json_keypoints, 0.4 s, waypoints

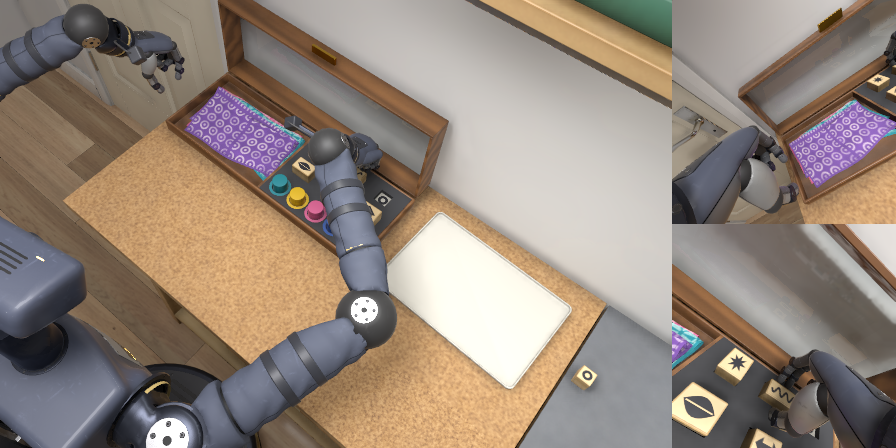R 691 -121 54, 1 1 -100, 100 -6 0, 35, tips 15 22 125, 24 72 125, 6 72 125, -10 40 64, -22 40 57. L 589 273 168, -1 -9 -100, -100 9 0, 19, tips 15 -23 124, 15 -70 126, 6 -43 74, -10 -41 66, -21 -39 60. Base. Camera 55 -492 1081, 43 27 -86, 57 -82 2
{"right": {"points": [690.2, -122.2, 174.1, 663.3, -119.0, 53.9, 718.4, -122.6, 54.2], "thumb": [15.3, 21.5, 124.6], "index": [24.1, 71.8, 125.2], "middle": [6.2, 71.7, 125.5], "ring": [-9.8, 40.5, 63.9], "little": [-21.9, 40.1, 56.9]}, "left": {"points": [589.3, 283.8, 287.1, 569.3, 275.1, 167.5, 608.0, 271.8, 167.6], "thumb": [14.7, -22.9, 124.4], "index": [15.0, -70.3, 125.6], "middle": [6.2, -43.2, 74.2], "ring": [-10.2, -40.6, 66.0], "little": [-21.1, -39.4, 59.5]}, "base": [0.0, 0.0, 0.000]}

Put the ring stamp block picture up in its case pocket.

{"right": {"points": [689.4, -122.0, 179.4, 658.9, -118.7, 59.2, 721.2, -122.7, 59.6], "thumb": [15.3, 17.5, 124.6], "index": [24.1, 75.9, 125.2], "middle": [6.3, 75.7, 125.5], "ring": [-9.8, 40.2, 65.6], "little": [-21.2, 39.4, 59.2]}, "left": {"points": [589.3, 283.9, 287.1, 569.5, 275.2, 167.5, 607.7, 271.8, 167.6], "thumb": [14.6, -23.6, 124.5], "index": [14.8, -70.1, 125.6], "middle": [6.1, -43.3, 74.0], "ring": [-10.3, -40.6, 66.2], "little": [-21.4, -39.1, 59.3]}, "base": [0.1, 0.0, 0.000]}
